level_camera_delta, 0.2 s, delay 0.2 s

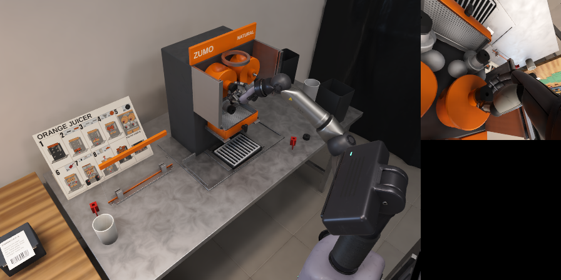R 85 650 1000, -66 0 75, -44 81 -39, 26, tips 14 18 104, 19 58 105, 5 56 104, -9 36 47. Base. Camera 1775, 0 68 74, 100 0 0

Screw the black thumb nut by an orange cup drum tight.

R500500500423500587486t503524492i499489497m500491496r500500500 B500500500
